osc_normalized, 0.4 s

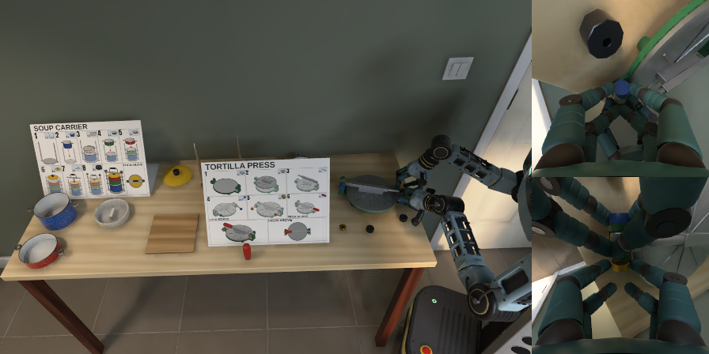R 419 -184 34, 35 11 -93, 91 18 36, 24, tips 18 -20 131, 19 20 130, -19 13 129, -19 -13 129. L 399 -125 43, 54 -55 -63, 82 18 54, 15, tips 18 17 130, 19 -14 130, -19 -5 131, -19 4 131. Base. Camera 447 894 1080, 32 -63 -71, -90 -43 -4

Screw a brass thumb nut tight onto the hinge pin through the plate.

[0.003, 0.004, -0.011, 0.067, -0.309, 0.000, 0.56, 0.000, 0.000, 0.000, 0.000, 0.009, 0.001, 0.000, 0.006, 0.002, 0.000, -0.013, 0.002, 0.000, 0.000, 0.000, 0.000, 0.000, 0.000, 0.99, 0.000, 0.000, 0.000, 0.000, 0.000, 0.000, 0.000, 0.000, 0.000, 0.000, 0.000, 0.000, 0.000, 0.000, 0.000]
